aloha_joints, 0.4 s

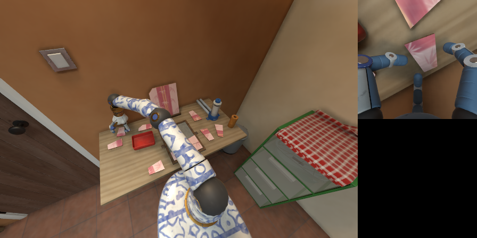R joints -10 74 56 43 -47 75 8, 625 332 830, -1 15 -99, 82 57 8, 61, tips 0 -27 131, 52 30 146, -24 15 133. Torso joints 475. Base. Camera 15 126 1499, 64 -22 -74, -32 -95 0
[-0.178, 1.288, 0.972, 0.745, -0.812, 1.312, 0.144, 0.43, 0.000, -0.027, 0.131, 0.052, 0.030, 0.146, -0.024, 0.015, 0.133, 0.475, 0.000, 0.000, 0.000]

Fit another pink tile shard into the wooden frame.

[-0.178, 1.312, 0.961, 0.745, -0.816, 1.288, 0.131, 0.43, 0.000, -0.027, 0.131, 0.051, 0.030, 0.146, -0.024, 0.015, 0.132, 0.475, 0.000, 0.000, 0.000]
